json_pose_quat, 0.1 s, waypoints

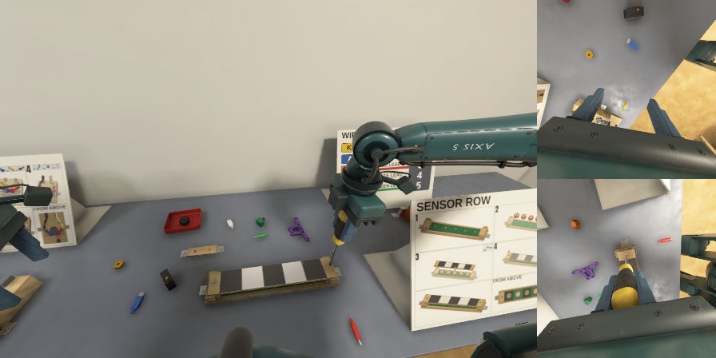R 364 -216 192, 0 2 -100, -100 -1 0, 29. L 330 378 212, 0 1 -100, -96 -29 0, 76. Base. Head -8 34. Camera 116 -12 518, 82 -11 -56, -14 -99 0
{"right": {"position": [0.364, -0.216, 0.192], "rotation": [0.006, -0.709, 0.705, 0.007], "gripper": 0.029}, "left": {"position": [0.330, 0.378, 0.212], "rotation": [0.002, -0.802, 0.597, 0.002], "gripper": 0.076}, "base": [0.000, 0.000, 0.000], "head": [-0.138, 0.600]}

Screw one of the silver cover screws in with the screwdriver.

{"right": {"rotation": [0.005, -0.946, 0.324, 0.008], "gripper": 0.000}, "left": {"position": [0.331, 0.378, 0.212], "rotation": [0.000, -0.803, 0.597, 0.002]}, "head": [-0.137, 0.599]}
